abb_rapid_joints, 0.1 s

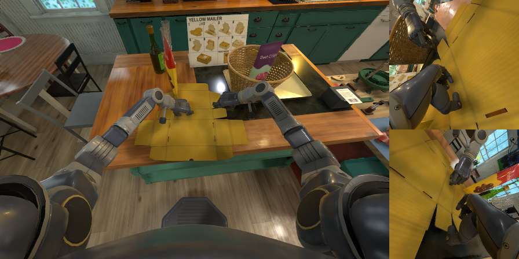R joints 38 54 -65 59 89 -62 -85, 611 -153 47, 31 11 -95, 12 98 16, 29, tips 17 17 107, 16 78 108, 6 43 74, -10 40 66, -22 39 60. L joints 23 51 -63 57 74 -57 -76, 605 60 0, 30 0 -96, -7 100 -2, 14, tips 17 -26 106, 17 -68 107, 6 -43 74, -10 -40 66, -22 -39 59. Torso joints 639. Base. Head 0 57. Camera 103 0 627, 54 0 -84, 0 -100 0
T_ROB_R: MoveAbsJ [38.1,54.3,-64.9,59.0,89.4,-62.2,-85.4], vmax, fine, tool0;
T_ROB_R: g_MoveTo 28.7;
T_ROB_R: Set_thumb [17.2,16.9,106.6];
T_ROB_R: Set_index [15.9,77.6,107.5];
T_ROB_R: Set_middle [6.2,43.4,74.3];
T_ROB_R: Set_ring [-9.9,40.0,66.1];
T_ROB_R: Set_little [-21.7,39.2,59.5];
T_ROB_L: MoveAbsJ [23.0,50.7,-63.1,56.7,74.3,-56.6,-76.4], vmax, fine, tool0;
T_ROB_L: g_MoveTo 14.2;
T_ROB_L: Set_thumb [17.0,-26.4,106.2];
T_ROB_L: Set_index [17.1,-68.0,107.4];
T_ROB_L: Set_middle [6.4,-43.3,74.3];
T_ROB_L: Set_ring [-9.9,-40.2,66.1];
T_ROB_L: Set_little [-21.7,-38.8,59.1];
Set_torso [639.3];
Set_base [0.0,0.0,0.0];
Set_head [-0.2,57.1];

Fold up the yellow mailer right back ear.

T_ROB_R: MoveAbsJ [38.4,52.9,-62.5,53.0,94.2,-64.3,-94.1], vmax, fine, tool0;
T_ROB_R: g_MoveTo 28.5;
T_ROB_R: Set_thumb [16.2,16.3,106.6];
T_ROB_R: Set_index [15.8,77.7,107.5];
T_ROB_R: Set_middle [7.0,43.4,74.3];
T_ROB_R: Set_ring [-9.9,39.9,66.0];
T_ROB_R: Set_little [-21.2,39.1,58.8];
T_ROB_L: MoveAbsJ [22.9,50.4,-63.2,56.0,74.4,-56.4,-77.1], vmax, fine, tool0;
T_ROB_L: g_MoveTo 16.4;
T_ROB_L: Set_thumb [16.9,-24.6,107.5];
T_ROB_L: Set_index [17.1,-69.4,108.8];
T_ROB_L: Set_middle [6.3,-43.4,73.6];
T_ROB_L: Set_ring [-10.0,-40.6,66.5];
T_ROB_L: Set_little [-21.4,-39.5,58.8];
Set_base [0.0,-0.1,0.0];
Set_head [-0.2,57.0];
